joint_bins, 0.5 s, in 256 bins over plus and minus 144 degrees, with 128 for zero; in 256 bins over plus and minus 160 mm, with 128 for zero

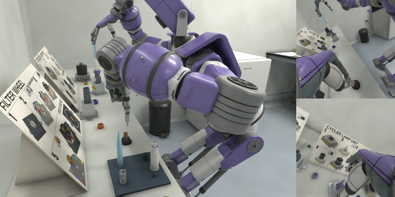R joints 122 60 -35 118 -99 115 -133, 454 -268 304, 0 0 -100, 100 0 0, 96, tips 15 -12 123, 21 106 124, 4 106 125, -13 107 122. L joints 94 86 -44 126 125 -78 -31, 350 234 147, -17 -4 -98, -26 97 1, 2, tips 15 -34 124, 16 -58 125, 6 -44 65, -10 -42 57. Torso joints 294. Base. Camera 335 871 423, -8 -93 -36, -100 9 0

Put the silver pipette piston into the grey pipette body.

128 128 128 128 128 128 128 255 128 128 128 128 128 128 128 128 128 128 128 128 140 108 122 126 112 127 156 1 128 128 128 128 128 128 128 127 126 128 127 127 129 128 128 128
